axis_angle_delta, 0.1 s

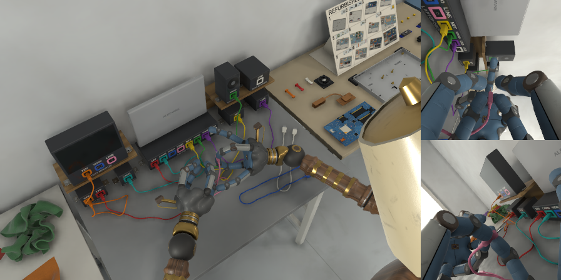R 688 -67 156, 45 87 19, 14 14 -98, 4, tips 0 -11 163, 117 0 176, 0 13 163, -116 0 177. L 681 -5 157, 71 -71 -2, 50 48 73, 25, tips 0 23 179, 22 0 179, 0 -22 179, -22 0 179. Base. Camera 87 302 1184, 52 -31 -80, -56 -83 -5

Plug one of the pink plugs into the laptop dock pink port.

right position: 0.3 -0.2 0.1; rotation: 0.53 -0.34 -0.78 2.7; gripper: 0.0; thumb: 0.0 1.2 -0.9; index: 0.0 0.0 0.0; middle: 0.0 -1.7 -1.3; ring: 0.0 0.0 0.0
left position: -0.5 -2.0 0.0; rotation: 0.13 -0.03 -0.99 1.2; gripper: 2.5; thumb: 0.0 0.0 -0.1; index: 0.0 0.0 0.0; middle: 0.0 0.0 0.0; ring: 0.0 0.0 0.0
base: 0.0 0.0 0.0
